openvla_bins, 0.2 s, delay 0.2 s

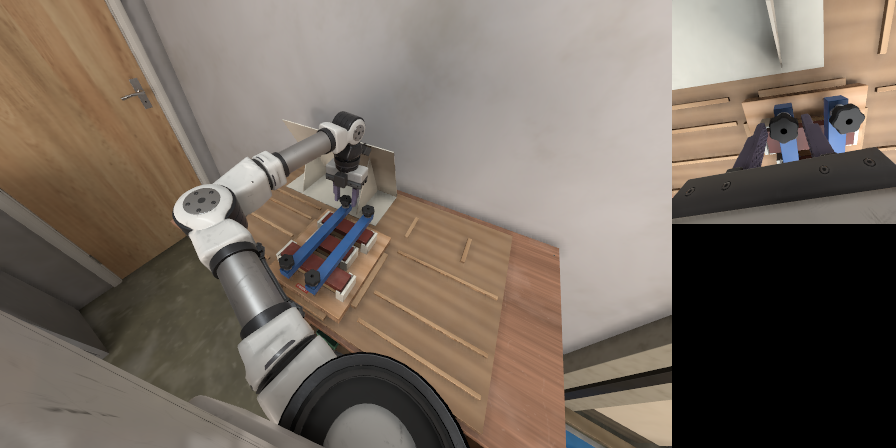R 30 -77 702, 1 69 73, 88 35 -33, 48. Base. Camera 589, 0 -69 -72

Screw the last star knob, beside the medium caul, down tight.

128 128 128 126 78 76 111 128 128 128
